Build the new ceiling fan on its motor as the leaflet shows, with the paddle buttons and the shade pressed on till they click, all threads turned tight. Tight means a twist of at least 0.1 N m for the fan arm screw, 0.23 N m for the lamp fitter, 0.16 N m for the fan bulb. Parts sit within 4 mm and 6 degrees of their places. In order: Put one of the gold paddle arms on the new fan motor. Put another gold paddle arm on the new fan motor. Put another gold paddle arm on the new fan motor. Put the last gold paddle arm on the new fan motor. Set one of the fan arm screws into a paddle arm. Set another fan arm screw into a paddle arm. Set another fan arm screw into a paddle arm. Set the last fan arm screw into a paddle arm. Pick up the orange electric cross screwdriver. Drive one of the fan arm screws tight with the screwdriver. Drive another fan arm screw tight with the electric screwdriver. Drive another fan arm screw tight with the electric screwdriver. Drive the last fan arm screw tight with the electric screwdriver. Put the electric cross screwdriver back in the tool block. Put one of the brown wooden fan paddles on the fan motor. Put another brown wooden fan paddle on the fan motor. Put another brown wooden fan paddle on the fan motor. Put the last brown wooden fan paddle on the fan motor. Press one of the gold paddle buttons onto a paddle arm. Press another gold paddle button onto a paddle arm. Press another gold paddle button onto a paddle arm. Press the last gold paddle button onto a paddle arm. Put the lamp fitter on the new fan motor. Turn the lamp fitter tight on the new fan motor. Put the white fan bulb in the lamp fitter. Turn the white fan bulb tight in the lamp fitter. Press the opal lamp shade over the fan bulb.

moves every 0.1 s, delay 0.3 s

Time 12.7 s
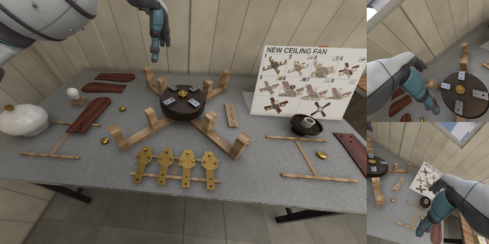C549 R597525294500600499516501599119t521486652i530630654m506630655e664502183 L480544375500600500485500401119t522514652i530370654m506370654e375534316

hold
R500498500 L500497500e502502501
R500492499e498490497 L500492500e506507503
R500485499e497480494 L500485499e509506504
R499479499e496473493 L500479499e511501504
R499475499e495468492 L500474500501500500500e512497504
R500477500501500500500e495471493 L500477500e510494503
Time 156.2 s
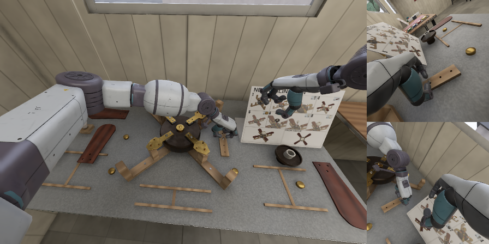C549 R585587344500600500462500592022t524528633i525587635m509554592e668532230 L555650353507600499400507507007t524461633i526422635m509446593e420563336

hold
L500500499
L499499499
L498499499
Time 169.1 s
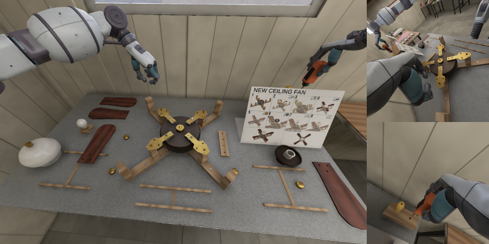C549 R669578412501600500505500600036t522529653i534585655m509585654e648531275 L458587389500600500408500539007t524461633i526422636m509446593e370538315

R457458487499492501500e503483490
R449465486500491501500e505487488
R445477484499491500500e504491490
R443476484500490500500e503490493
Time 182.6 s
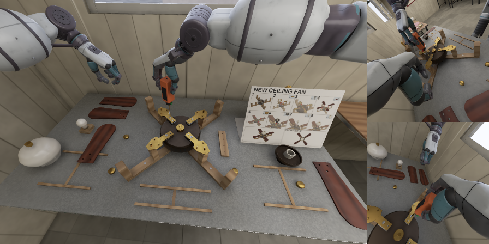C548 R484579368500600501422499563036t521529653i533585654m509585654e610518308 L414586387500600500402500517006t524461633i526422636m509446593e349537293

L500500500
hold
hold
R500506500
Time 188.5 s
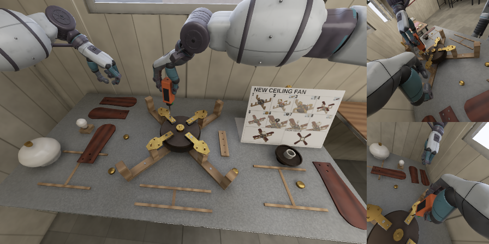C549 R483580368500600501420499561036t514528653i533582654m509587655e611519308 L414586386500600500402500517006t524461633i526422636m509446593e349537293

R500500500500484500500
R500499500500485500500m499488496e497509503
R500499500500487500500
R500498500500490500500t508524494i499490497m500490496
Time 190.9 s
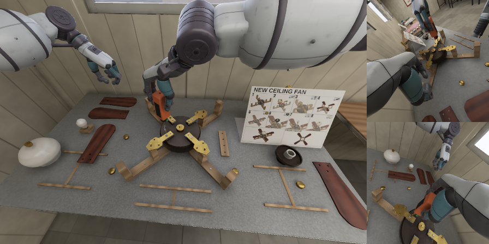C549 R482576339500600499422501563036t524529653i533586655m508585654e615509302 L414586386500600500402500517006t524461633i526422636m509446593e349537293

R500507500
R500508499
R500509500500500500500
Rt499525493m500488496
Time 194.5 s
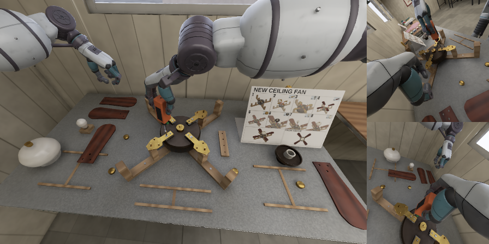C549 R482581339500600500422500563036t521529653i533585655m508586654e616513303 L414586386500600500402500517006t524461633i526422636m509446593e349537293

hold
Rt510526494i499491498
R501506502t513525494i499494498m499487496
Rt516524495i499496499
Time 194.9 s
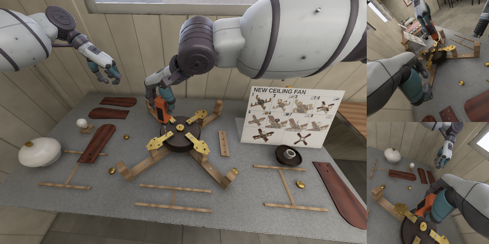C549 R481581339500600500422500562036t515528653i533582654m509587654e616513303 L414586386500600500402500517006t524461633i526422636m509446593e349537293

Rt516523495m498487496
Rt517523495
Rt517523495
hold
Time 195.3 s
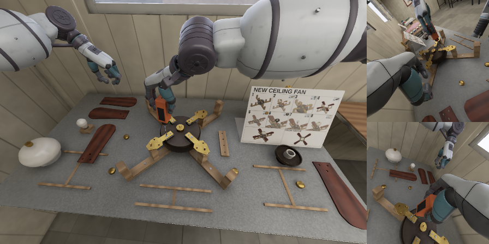C548 R481581339500600500421499561036t512528652i533581654m510587654e616513303 L414586386500600500402500517006t524461633i526422636m509446593e349537293

R501506501t519524495m498486496
hold
Rt520525494i498494498
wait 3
R501507501t520527493i499493498m497485495
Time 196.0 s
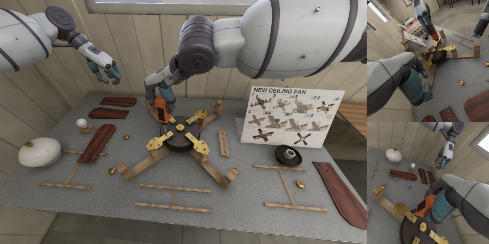C549 R481581339500600500421500561036t514528653i533581654m510587654e616513303 L414586386500600500402500517006t524461633i526422636m509446593e349537293

hold
hold
Rt520528493i498492498m498484495
Rt520529493i498491498
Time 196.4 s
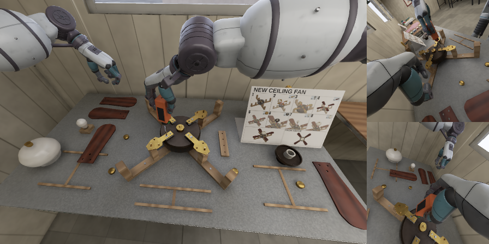C549 R481581339500600500421500561036t514528652i533581654m509587654e616513303 L414586386500600500402500517006t524461633i526422636m509446593e349537293

hold
hold
R501504501
R501501501500502499500e498495500
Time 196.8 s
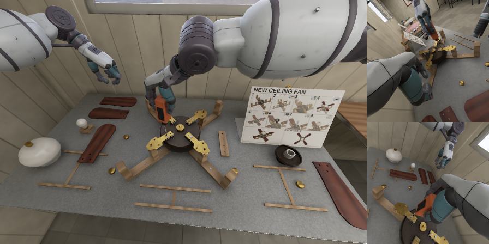C549 R481581339500600500421500561036t515528652i532582654m508587654e616513303 L414586386500600500402500517006t524461633i526422636m509446593e349537293

R501501501500496500500e499497499
R500500500500489500500
R501500500500485500500t517528493m499486496
R500500500500484500500
R500499500500486500500t512526493m500488496
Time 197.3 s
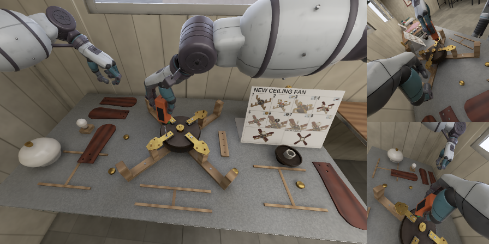C549 R482581339500600500418500557036t517528653i532582654m508586654e616513303 L414587386500600500402500517006t524461633i526422636m509446593e349537293

R500499500500487500500
R500498500500489500500t507524494m500491497
R500496500500492500500t504524494
R500490500499496500500t502523494m500493497e499495500
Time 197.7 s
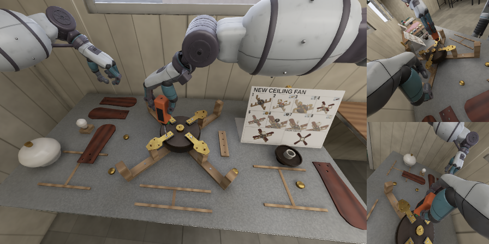C549 R482581339500600500406500535036t527528653i532585655m508584654e617517303 L414587386500600500402500517006t524461633i526422636m509446593e349537293

R502484499499500500500t500523494
R513484498500506499500t499522494
R526488497500512499500t498522495i500487497
R541495497500518500500t497522495e533488471
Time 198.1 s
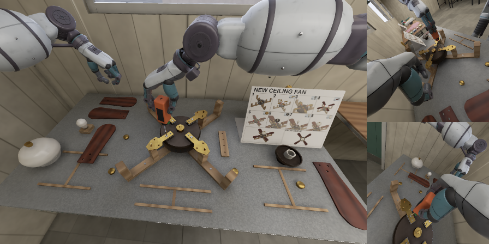C549 R482579339500600500403500522035t531528653i532586655m508582654e617519303 L414586386500600500402500517006t524461633i526422636m509446593e349537292

R550501496500522500500e540491464
R547503496500521500500e535494466
R537503496499517500500t498522494i500488497e526498473
R525502498499512500500e517499481
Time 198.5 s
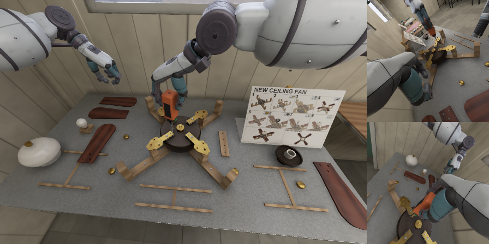C549 R492575338500600500407500538036t529528653i532586655m508583654e626513296 L414586386500600500402500517006t524461633i526422636m509446593e350537293

R516501499500508499500e512498487
R508500500t498523494m500491497e505498494
Re501500499
hold
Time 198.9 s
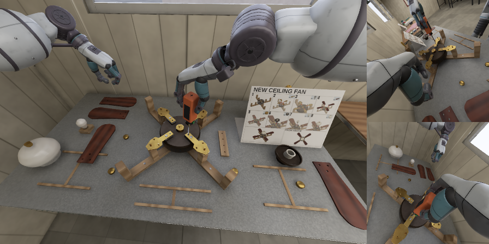C549 R508576337499600499420500561036t526528653i533585655m508584654e638513284 L414586386500600500402500517006t524461633i526422636m509446593e349537293

hold
R500499500
hold
hold
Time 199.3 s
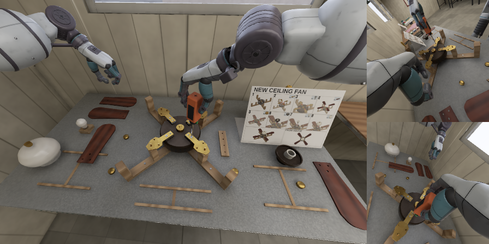C549 R511576337500600500422500563036t524529653i533585655m509585654e639512282 L414586386500600500402500517006t524461633i526422636m509446593e349537293

R500503501t499522494
R500506502
R501508502
R500507501
R500506500e501501500
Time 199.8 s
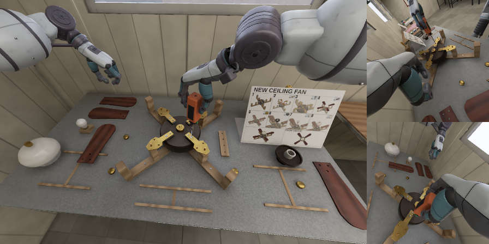C549 R511577337501600500422500563036t524529653i533585655m509585655e639513282 L414586386500600500402500517006t524461633i526422636m509446593e349537293

R500508499t499524494i499488497m499488496e501501500
R500507499t500526493e501501500
R501507500t500527493i499487497m500487496
Rt501527493
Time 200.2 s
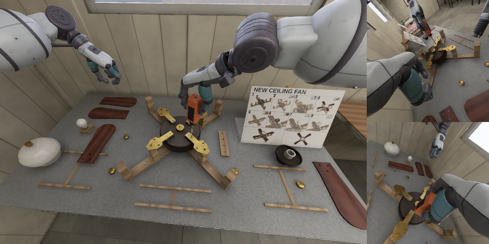C549 R511579338500600500422500563036t523528653i533585655m509585654e639514283 L414586386500600500402500517006t524461633i526422636m509446593e349537293

R501507500
hold
hold
hold
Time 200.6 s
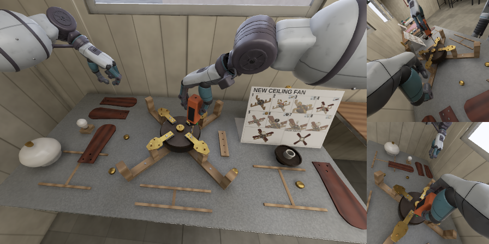C549 R511580338500600500422500563036t521529653i533584654m509586654e639514283 L414587386500600500402500517006t524461633i526422636m509446593e349537293

L500500501
Rt502526493i499488497
R500507500
hold
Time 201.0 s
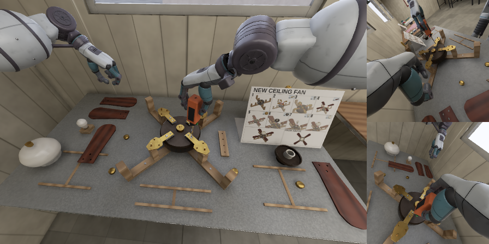C549 R511580338500600500422500563036t521529653i534584654m509586654e639514283 L414587386500600500402500517006t524461633i526422636m509446593e349537293

hold
hold
hold
hold
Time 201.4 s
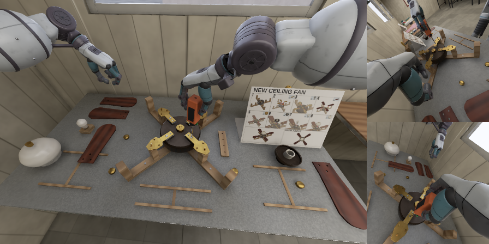C549 R511580338500600500422500563036t521529653i534584654m509586654e639514283 L414587387500600500402500517006t524461633i526422636m509446593e349537293

hold
hold
R501506499
hold
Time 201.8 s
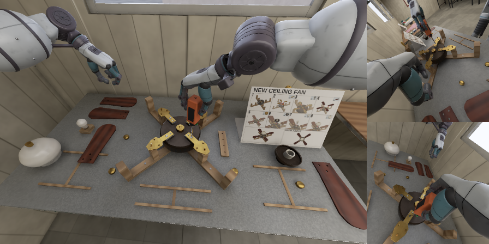C549 R511580338500600500422500563036t521529653i534584654m509586654e639515283 L414587386500600500402500517006t524461633i526422636m509446593e349537293

hold
hold
hold
hold
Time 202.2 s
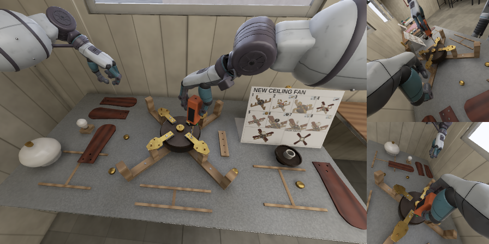C549 R511581338500600500422500563036t521529653i534584654m509586654e639515283 L414587387500600500402500517006t524461633i526422636m509446593e349537293

hold
hold
R500505500
hold
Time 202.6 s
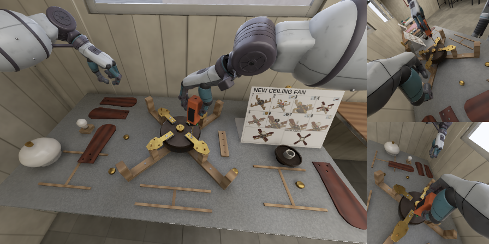C549 R511581338500600500422500563036t521528653i534584654m509586654e639515283 L414587386500600500402500517006t524461633i526422636m509446593e349537293

hold
R501505500
hold
Rt503526493
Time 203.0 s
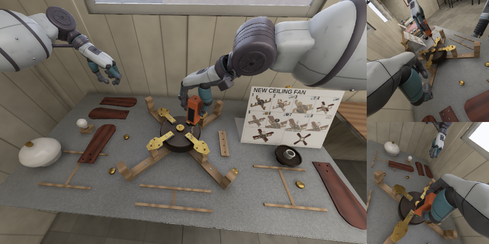C549 R511581338500600500422500563036t521529653i534584654m509586654e639515283 L414587386500600500402500517006t524461633i526422636m509446593e349537293

R500505499
hold
hold
hold
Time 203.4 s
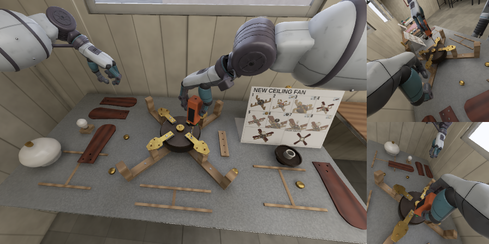C549 R511581338500600500422500563036t522528653i534584654m509586655e639515283 L414587386500600500402500517006t524461633i526422636m509446593e349537293

hold
R501505501t508526494i498491498m498486495
hold
Rt513526494i498494498
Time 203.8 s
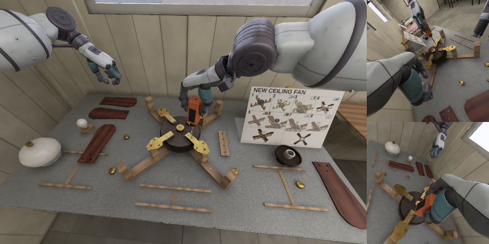C549 R511581338500600500422500562036t517528653i534582654m510586655e639515283 L414587387500600500402500517006t524461633i526422636m509446593e349537293

Rt515525495
hold
Rt516526495i499495499
Rt517526494
